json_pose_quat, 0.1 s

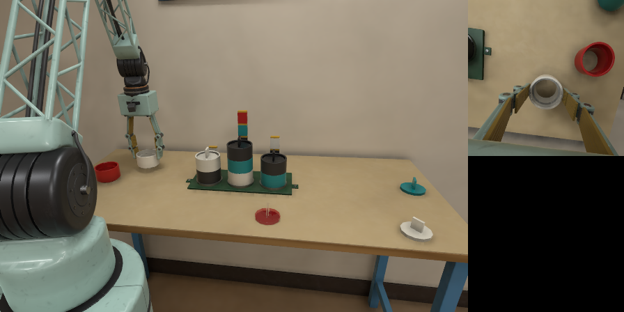R 709 7 849, 0 -1 -100, 22 97 0, 88. Base. Camera -392 -301 1289, 92 -3 -39, -5 -100 -3
{"arm": {"position": [0.709, 0.007, 0.849], "rotation": [0.003, 0.113, 0.994, -0.002], "gripper": 0.088}, "base": [0.000, 0.000, 0.000]}

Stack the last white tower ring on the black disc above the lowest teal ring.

{"arm": {"position": [0.698, -0.016, 0.873], "rotation": [0.002, 0.113, 0.994, -0.002], "gripper": 0.079}}
